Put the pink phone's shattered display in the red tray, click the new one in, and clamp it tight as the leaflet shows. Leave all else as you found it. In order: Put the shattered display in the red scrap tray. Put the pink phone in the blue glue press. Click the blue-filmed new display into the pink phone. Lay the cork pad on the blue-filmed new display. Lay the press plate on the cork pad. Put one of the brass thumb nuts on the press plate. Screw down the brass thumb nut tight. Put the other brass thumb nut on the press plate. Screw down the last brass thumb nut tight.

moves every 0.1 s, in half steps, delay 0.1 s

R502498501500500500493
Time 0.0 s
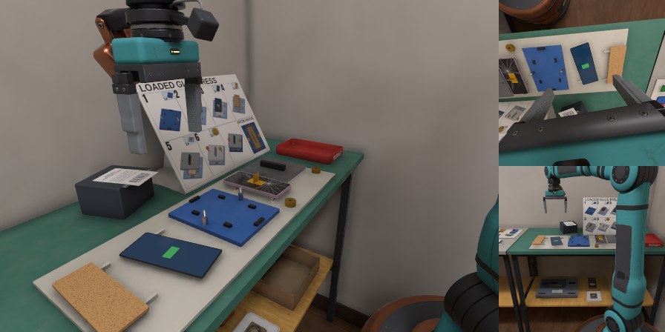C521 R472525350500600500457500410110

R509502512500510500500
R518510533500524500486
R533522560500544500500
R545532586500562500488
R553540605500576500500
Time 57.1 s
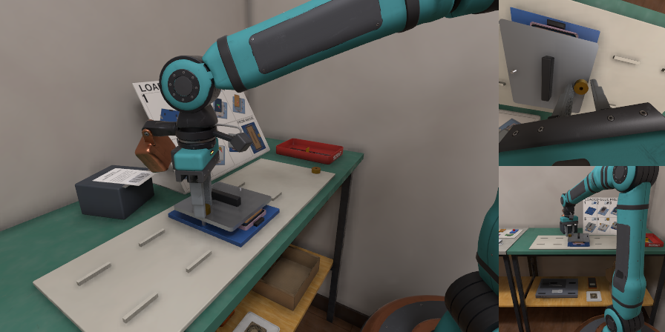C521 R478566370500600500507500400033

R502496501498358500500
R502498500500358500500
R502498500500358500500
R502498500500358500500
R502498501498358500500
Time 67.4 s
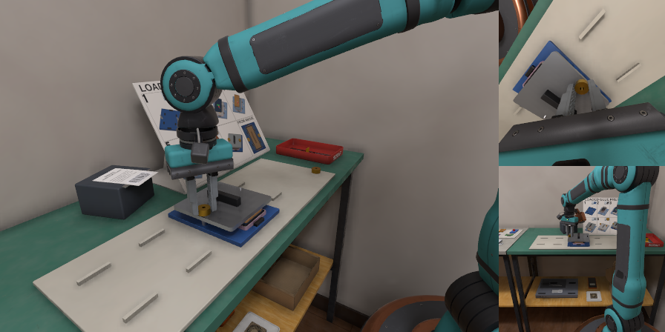C521 R478566370500600500403500477025

R502498500500640500500
R502498500500638500500
R502498500500638500500
R502498500500638500500
R502498500500640500500
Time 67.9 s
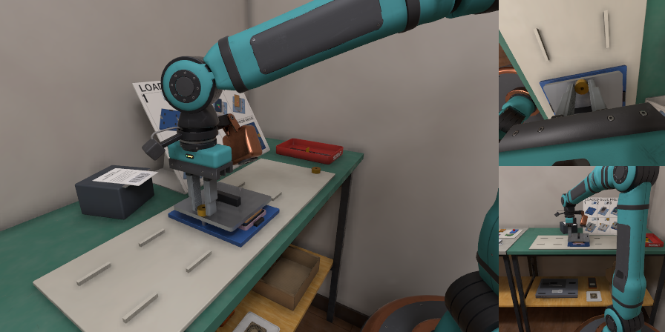C521 R478566370500600500421500562025

R502498500500634500500
R502498500500600500500
R502498500500556500500
hold
hold
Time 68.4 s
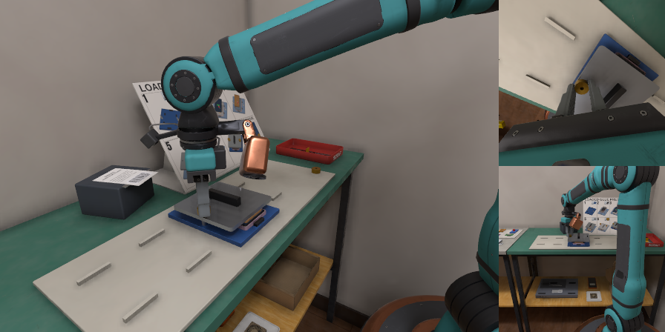C521 R478566370500600500483500598025

hold
hold
R502498500500456500510
R502498500500410500508
R502498500500374500500
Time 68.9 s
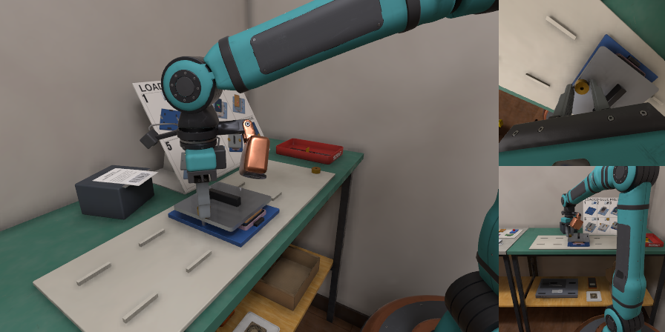C521 R478566370500600500464500593033

R502498501500362500500
R502498501500358500500
R502498501500358502500
R502498500500358502500
R502496500500358502500
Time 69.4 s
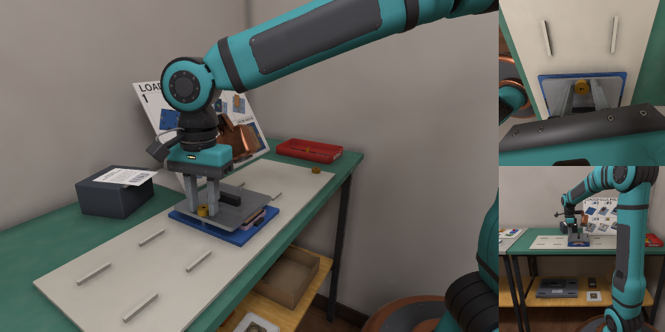C521 R478566370500600500405500530033

R502496500500358500500
R502496500500358500500
R502498500500358500500
R502498500500358502500
R502498501500358502500
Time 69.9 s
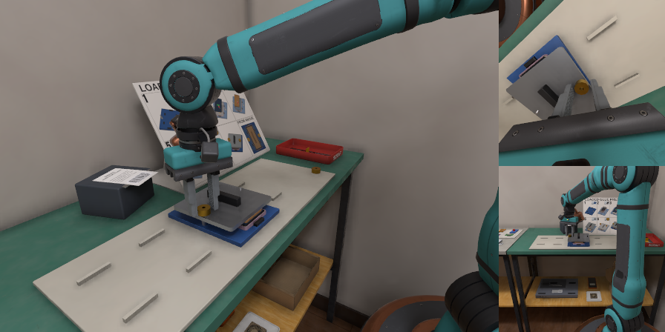C521 R478566370501600500432500427033

R502498501500358502500
R502498501500358500500
R502498500498356500500
R502498500498356500500
R502496500498358500500
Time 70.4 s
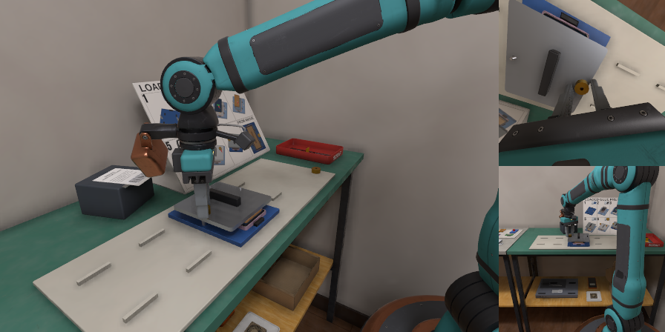C521 R478566370500600500527500404033

R502496501500358500500
R502496501500358500500
R502498501500358500500
R502498500500358500500
R502498500500358500500
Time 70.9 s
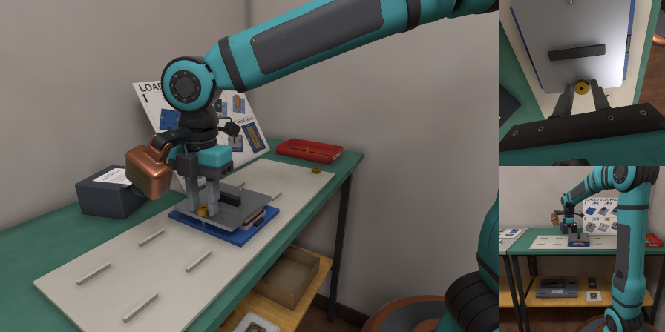C521 R478566370500600500593500463033

R502498500500358500500
R502498501500358500500
R502498501500358498500
R502498500500358498500
R500498500500368498485
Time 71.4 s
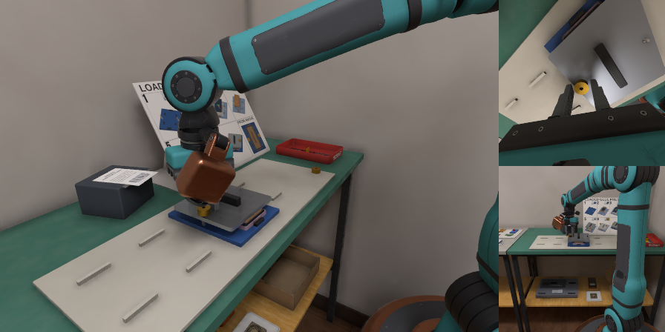C521 R478566370500600500574500567033

R500498500500418500500
R502496501500480500500
R502498500500550500500
R502498500500598500500
R502498500500626500490
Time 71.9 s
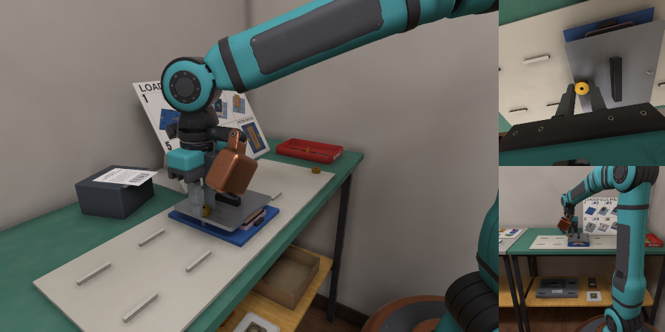C521 R478566370500600500560500580025

R502498501500634500500
R502498501500638500500
R502498501500638500500
R502498501500640500500
R502498501500640500500
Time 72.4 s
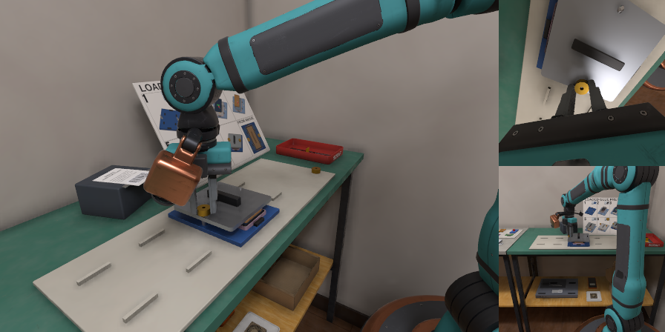C521 R478566370500600500599500486025

R502498501500640500500
R502498501500638500500
R502498501500638500500
R502498501500638500500
R502498501500640500500
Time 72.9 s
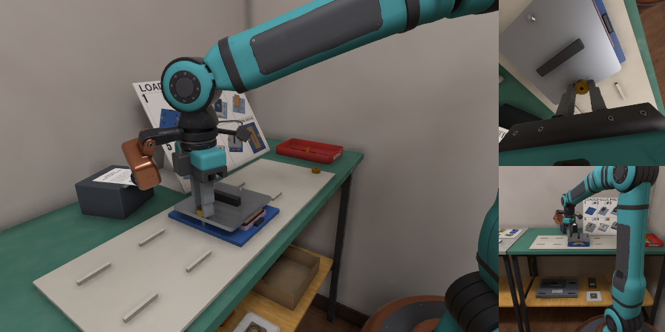C521 R478566370500600500542500409025

R502498501500640500500
R502498500500640500500
R502498500500640500500
R504498499500640500500
R504498499500638500500
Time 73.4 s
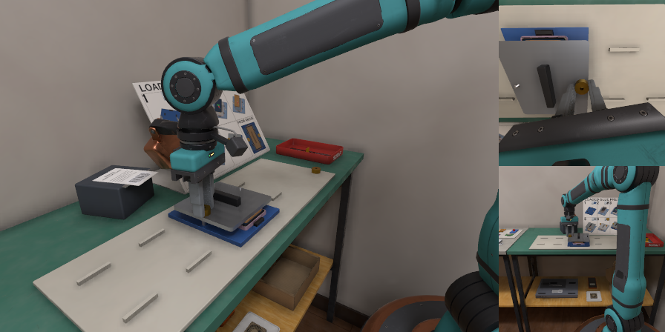C521 R478566370500600500455500411025

R502498500500638500500
R502498500500638500500
R502498500500640500500
R502498500500640500500
R502498500500640500500
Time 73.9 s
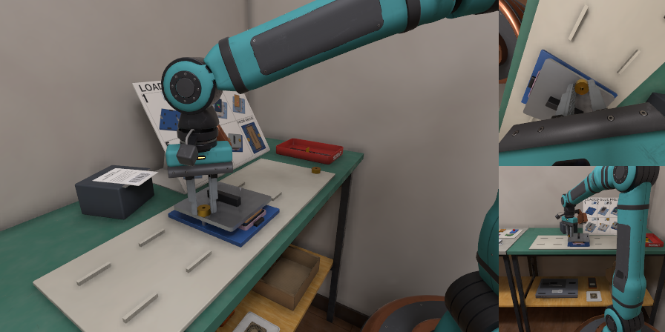C521 R478566370500600500400500500025

R502498500500640500500
R502498500500638500500
R502498500500638500500
R502498500500638500500
R502498500500632500500
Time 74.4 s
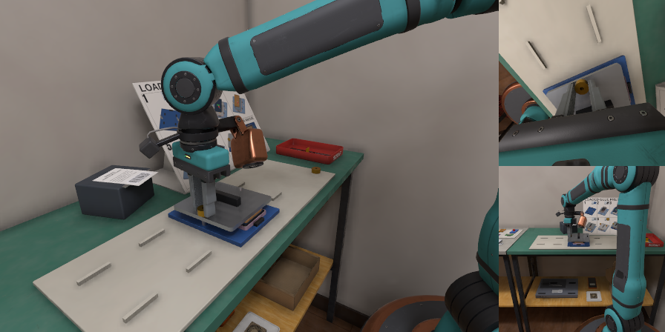C521 R478567370500600500445500584025

R502498500500596500500
hold
R502498500500520500500
hold
hold
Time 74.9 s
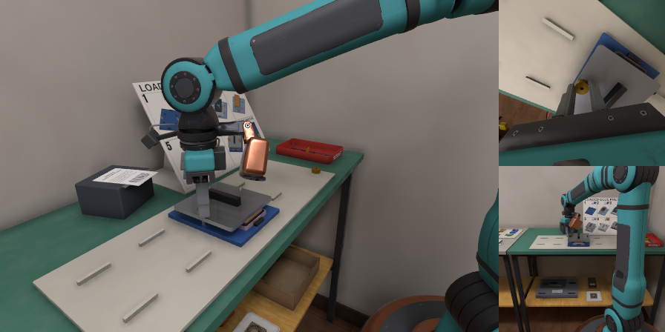C521 R478567370500600500484500599025

hold
R502496500500454500510
R502496500500408500508
R502498500500372500500
R502498501500360500500
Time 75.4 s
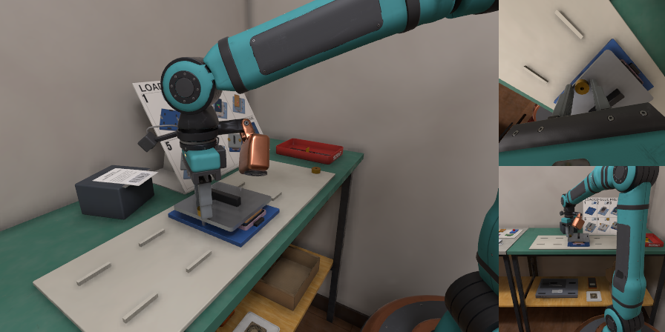C521 R478566370500600500447500585033

R502498501500358500500
R502498500500356500500
R502498500500356500500
R502498500500356500500
R502496500500356502500
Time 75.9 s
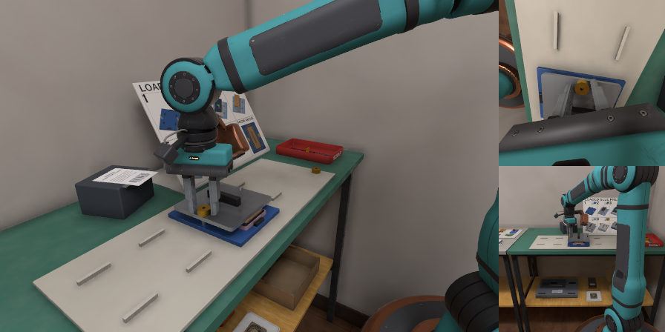C521 R478567370501600500400501499033

R502496500499356502500
R502496501498356500500
R502498501500356500500
R502498501500356500500
R502498500500354502500
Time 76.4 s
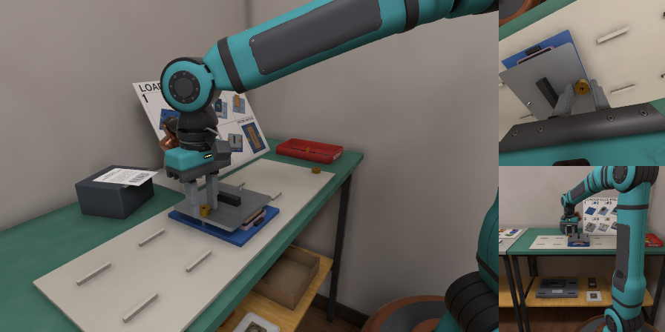C521 R478567370501600500450500414033

R502498500499354502500
R502498500498356500500
R502498501500356500500
R502498501500356500500
R502496501500356500500
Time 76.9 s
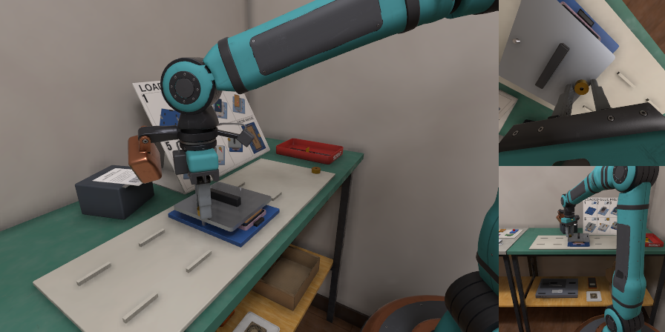C521 R478567370500600500549500413033

R502496500498356500500
R502496500498356500500
R502498500498356500500
R502498501500356500500
R500498502500356500500
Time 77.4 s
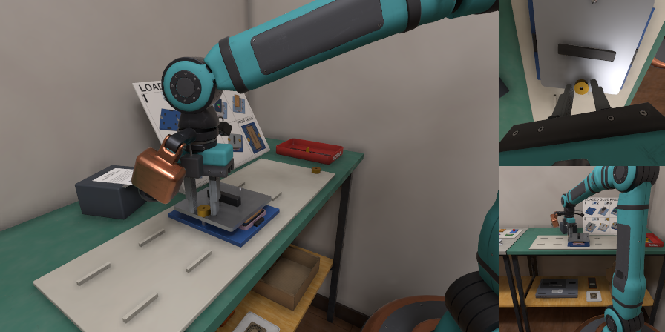C521 R478566370500600500600500498033

R500498500500356500500
R502498500500366500485
R502498500500416500500
R502498500500480500500
R502498500500548500500
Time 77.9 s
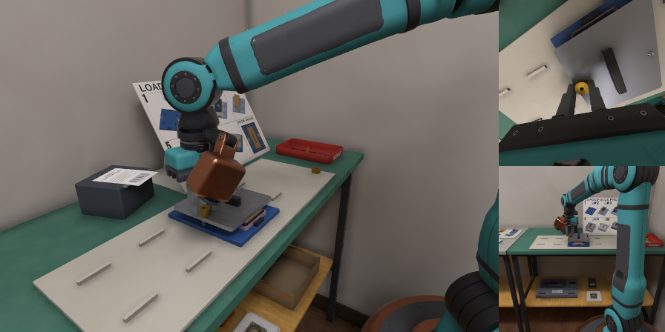C521 R478567370500600500575500567024

R502498500500592500500
R502498500500618500490
R502498500500628500500
R502498500500630500500
R502498500500632500500
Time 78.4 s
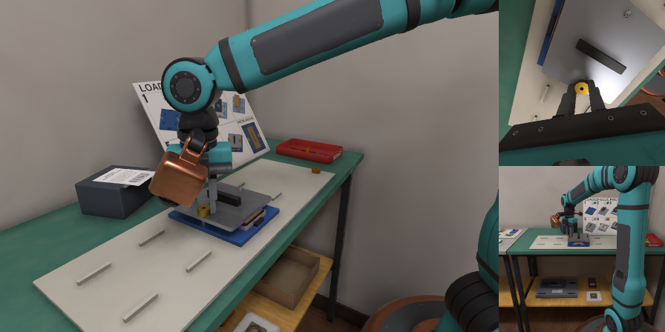C521 R478567370500600500600500495023

R502498500500632500500
R502498500500632500500
R502498500500630500500
R502498500500630500500
R502498500500632500500
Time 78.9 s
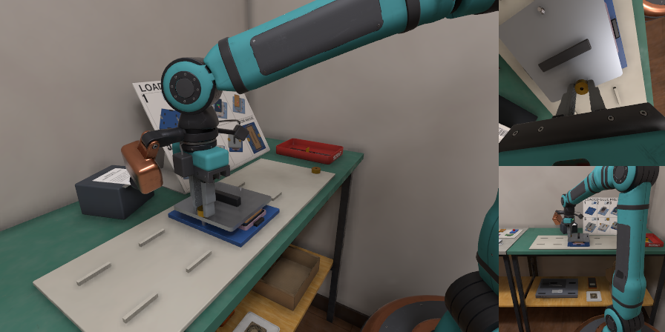C521 R478567370500600500555500417023

R502498500500632500500
R502498500500632500500
R502498500500630500500
R502498500500618500500
R502498500500606500500
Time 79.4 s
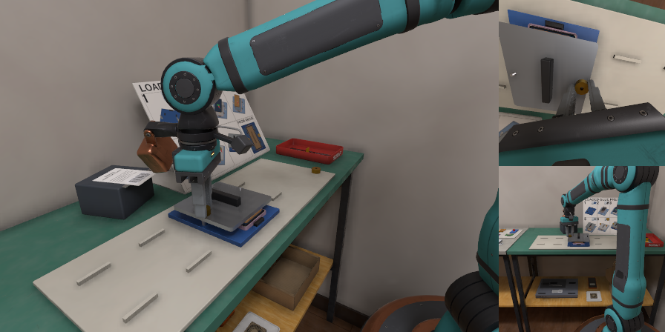C521 R478567370500600500466500406023

R502498500500596500500
R502496500500592500500
R502496500500590500500
R502496500500590500500
R502496500500592500500
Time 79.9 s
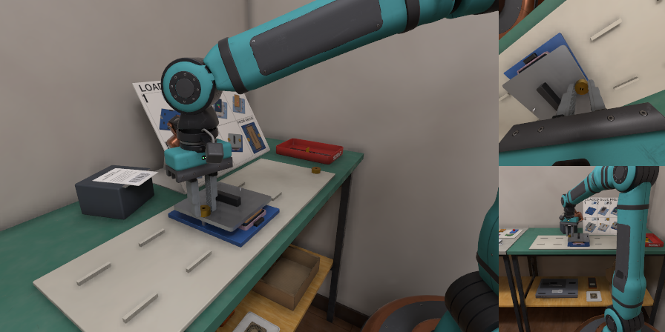C521 R478567370500600500419500442023

R502498500500592500500
R502498500500592500500
R502498500500588500500
R502498500500482500500
hold
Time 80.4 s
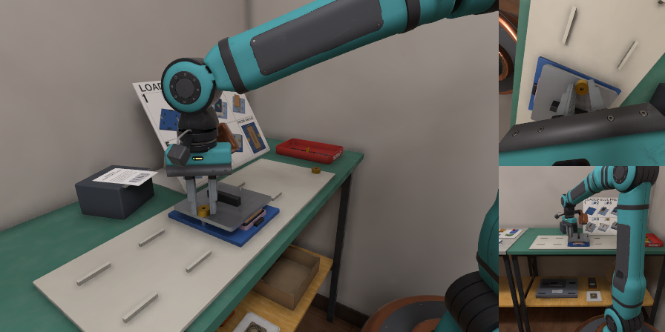C521 R478567370500600500400500497024

hold
hold
hold
R502498501500494500513
hold
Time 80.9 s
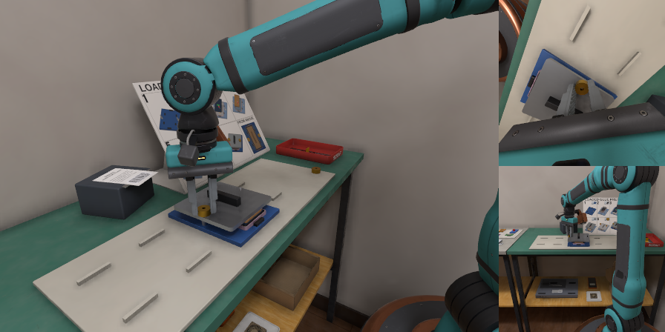C521 R478567370500600500403500477026

hold
hold
hold
hold
R504476501
R511458510500494500500
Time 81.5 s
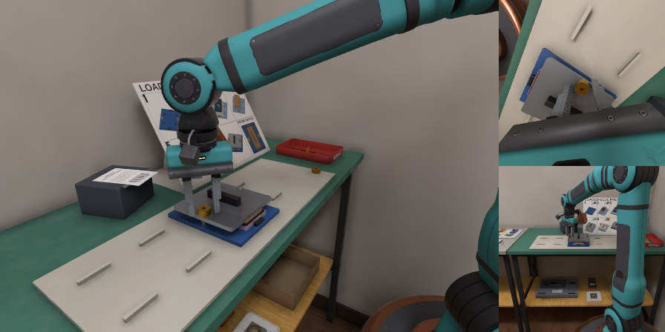C521 R478567370500600500403500475037

R537456535500474502500
R564470563500450500500
R587484584500434500500
R596492595500426500500
R599496598500424500500
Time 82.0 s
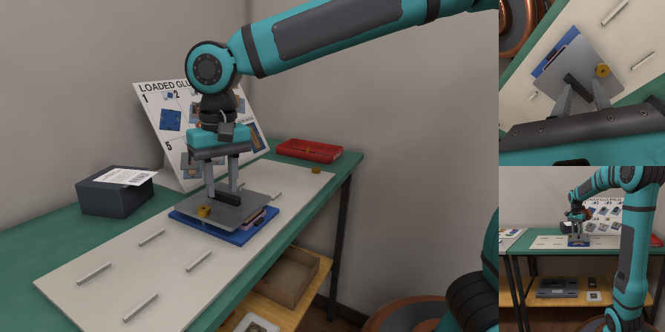C521 R490560382500600500416500445037

R599498598500424500500
R601500600502424500500
R601500598502424500500
R601498598502424500500
R599498598502424500500
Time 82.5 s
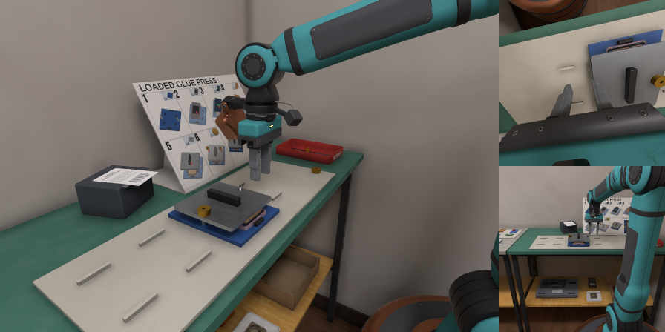C521 R510561403500600499457499410037

R599498598502424500500
R599500600502424500500
R601500600502424500500
R601500598502424500500
R601502598502424500500
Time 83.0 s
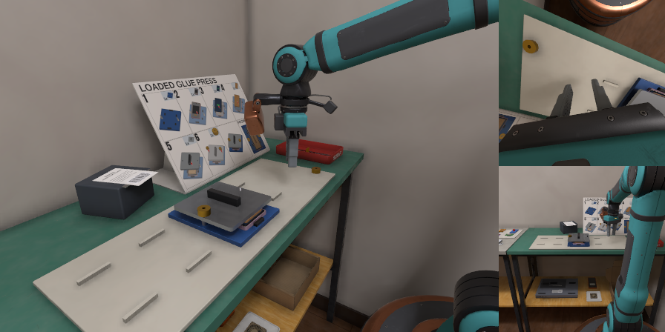C521 R528561421499600499505500400037

R598506596502424500500
R588518586502434500500
R572526570501446498500
R548530546501464498500
R527528527501478498500
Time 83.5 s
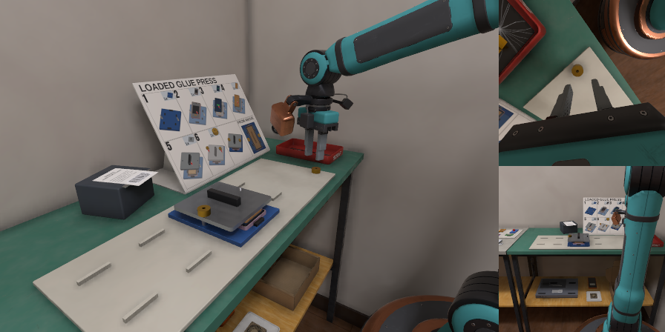C521 R547565439499600499552500414037

R513520511
R505514505
hold
hold
hold
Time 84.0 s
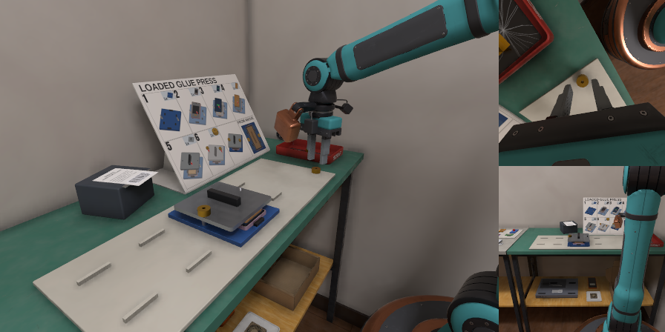C521 R548568441500600500556500417037

R501498498
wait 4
R501498498
hold
hold
hold
R500498498
hold
hold
hold
R501514498
R500530498
R500538498
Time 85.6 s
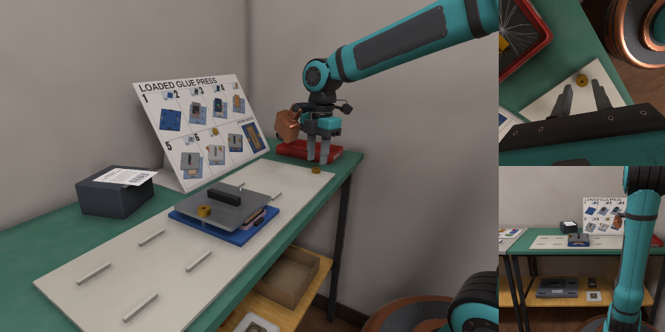C521 R548569441500600500556500417037

R500532498
R501520498
R501512498
hold
hold
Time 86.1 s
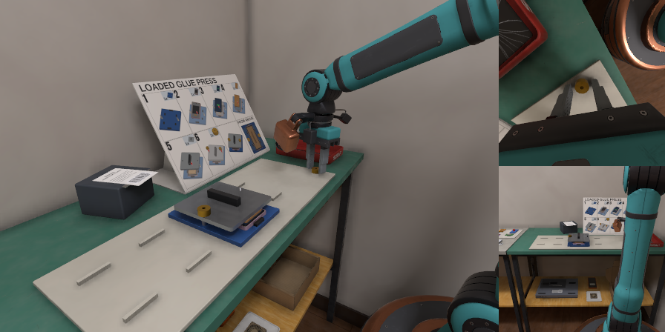C521 R548575441500600500556500417037

hold
R502498500500500502486
hold
hold
R501498498500500500497
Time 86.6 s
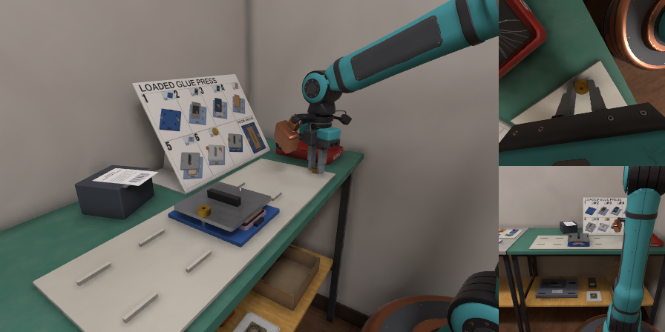C521 R548575441499600500555500417024

hold
hold
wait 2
R500476498500498500500
R494452493500494500500
R479426478500476500500
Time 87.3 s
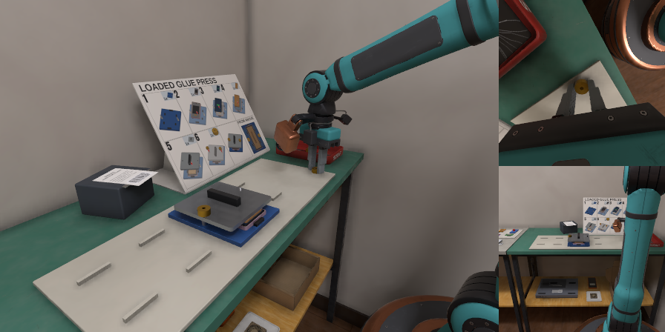C521 R548574441500600500556500417024

R460416462500456500500
R435426443500430500500
R418446429500412500500
R407468417500400500500
R401484412500394500500
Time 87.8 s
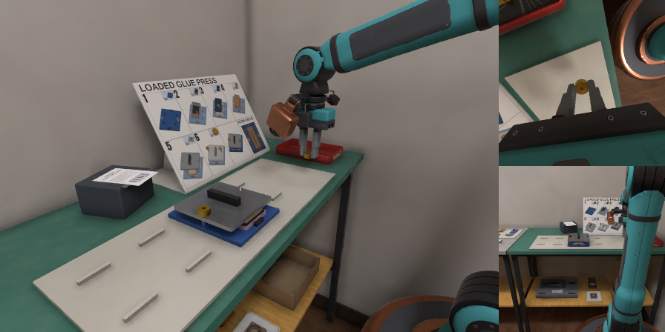C521 R537560431500600500584500446024

R399492411498392500500
R397498409498392500500
R397498409498392500500
R399498409499392502500
R399502411499392502500
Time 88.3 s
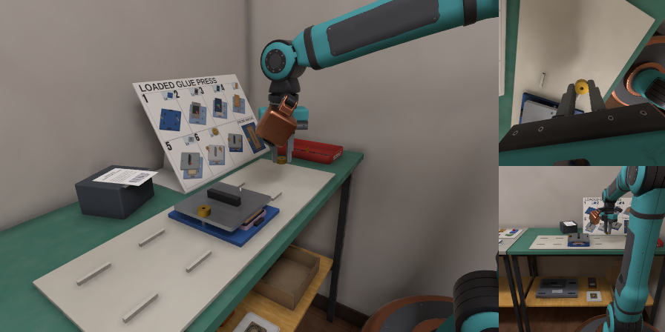C521 R516558413500600500598500520024

R401504412499394502500
R412510422500406500500
R427514433500422500500
R450516454498446500500
R471518472498466500500
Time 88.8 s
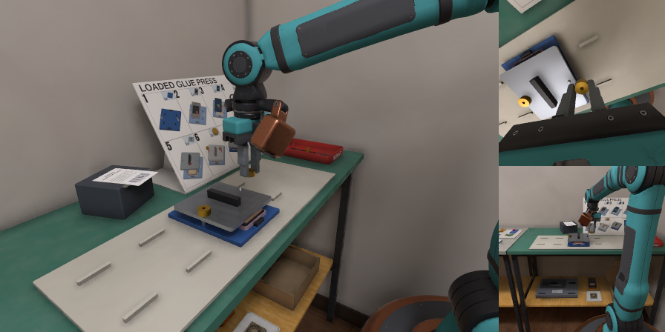C521 R497560397500600501565500576024

R487514487
R494510493
hold
hold
hold
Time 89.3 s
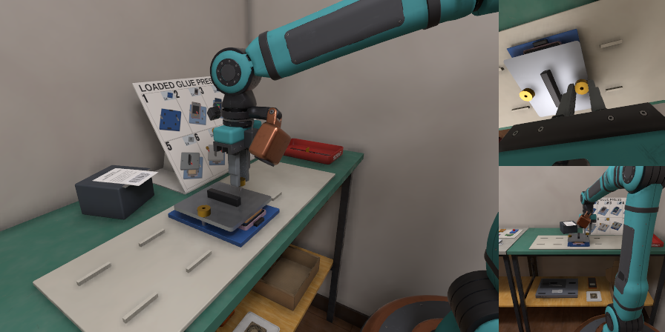C521 R495563395500600500556500583024

hold
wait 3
R504506501
R504512501
R504514501
R504512501
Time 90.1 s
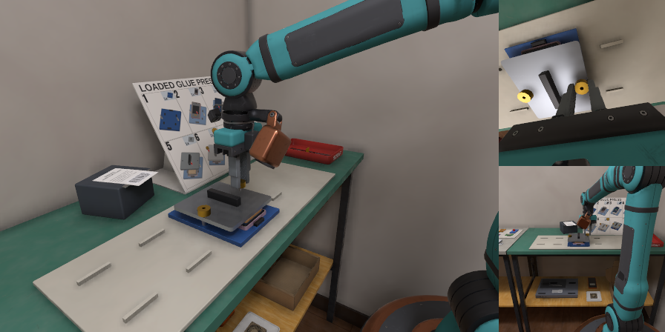C521 R495565395500600500556500583024

hold
R502504500
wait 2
R502502500500516500490
R502502500500536500490
R502502500500572500490
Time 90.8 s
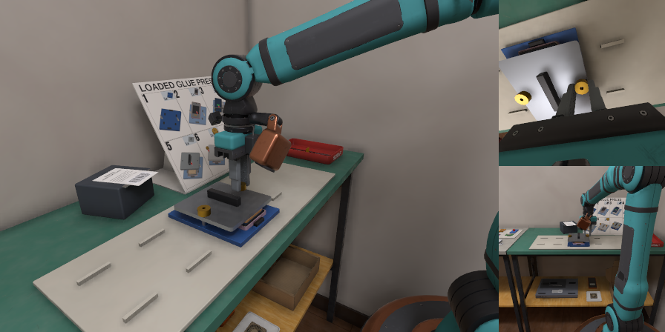C521 R495566395500600500560500580024

R502502501500604500500
R502502501500626500500
R502500501500636500500
R502500501500638500500
R502500501500640500500
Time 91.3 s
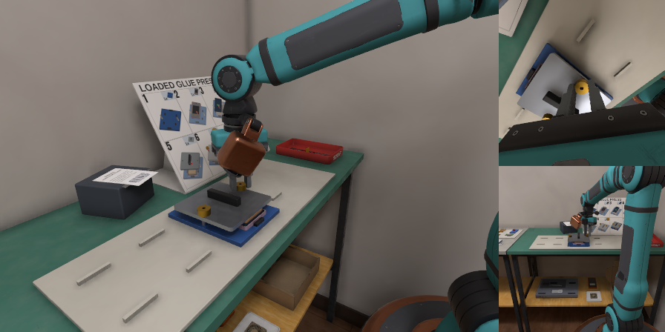C521 R495566395500600500599500516023

R502500501500640500500
R502500501500640500500
R502500501500640500500
R504500501500640500500
R504500501500640500500
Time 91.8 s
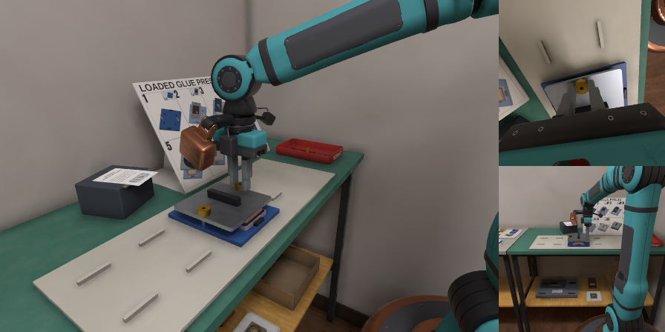C521 R495566395500600500567500426023

R504500501500642500500
R504500501500642500500
R504500501500640500500
R504500501498640500500
R504500499498640500500
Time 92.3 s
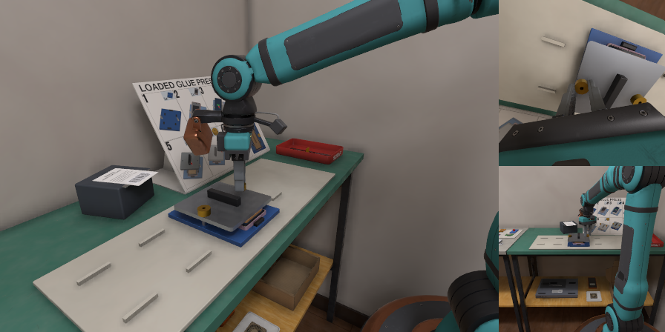C521 R495566395500600500474500403023

R504500499498640500500
R504500499500640500500
R504500499500640498500
R502500500498642499500
R502500500498642500500
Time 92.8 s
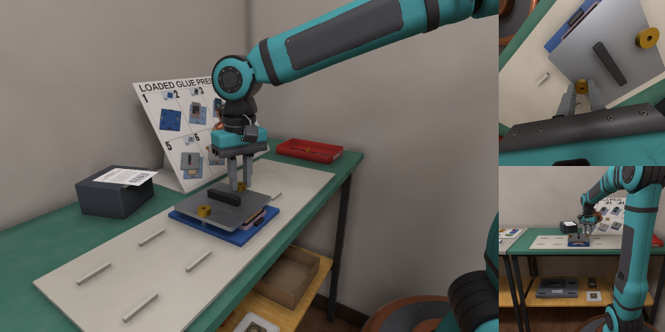C521 R495566395499600500405499469023

R502500500498640500500
R502500500498640500500
R502498500498638500500
R502498500498640500500
R502498500498640500500
